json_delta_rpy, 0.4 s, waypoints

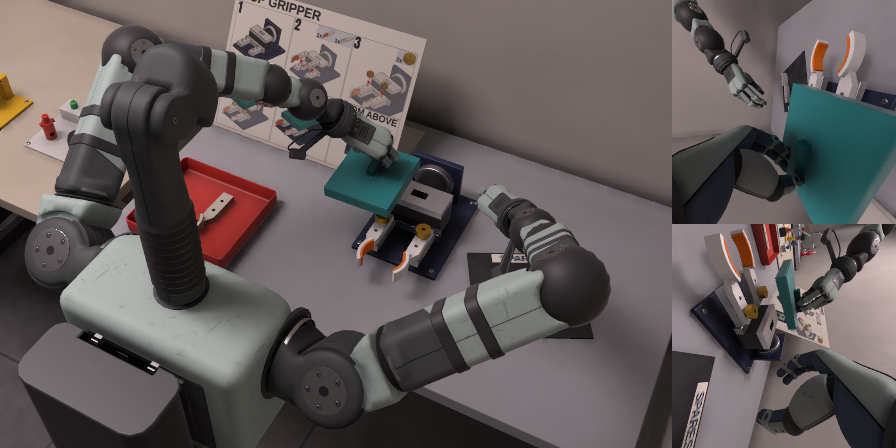R 571 -258 144, 60 -8 -79, 36 92 18, 44, tips 12 11 104, 20 68 105, 5 68 105, -8 34 55. L 592 -15 159, 56 -1 -83, 3 100 1, 11, tips 13 -25 104, 20 -49 105, 5 -48 105, -9 -36 47. Base. Camera -416 -481 1173, 60 33 -73, 48 -88 -1

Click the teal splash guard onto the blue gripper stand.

{"right": {"position": {"x": 0.5, "y": 0.8, "z": -0.4}, "rotation": {"roll": -0.1, "pitch": 0.2, "yaw": 0.1}, "thumb": {"thumb_x": 0.1, "thumb_y": -0.2, "thumb_z": 0.0}, "index": {"index_x": 0.0, "index_y": 0.2, "index_z": 0.0}, "middle": {"middle_x": 0.3, "middle_y": 0.1, "middle_z": 0.0}, "ring": {"ring_x": 0.0, "ring_y": 0.0, "ring_z": -0.4}}, "left": {"position": {"x": -1.0, "y": -73.4, "z": -16.0}, "rotation": {"roll": 0.2, "pitch": 0.3, "yaw": 2.4}, "grip": 0.00, "thumb": {"thumb_x": 0.8, "thumb_y": -15.4, "thumb_z": -4.9}, "index": {"index_x": -1.4, "index_y": 6.0, "index_z": -2.0}, "middle": {"middle_x": -0.5, "middle_y": 6.9, "middle_z": -3.3}, "ring": {"ring_x": 0.0, "ring_y": 1.2, "ring_z": 1.0}}, "base": {"forward": 0.2, "left": 0.0, "turn_left": 0.0}}
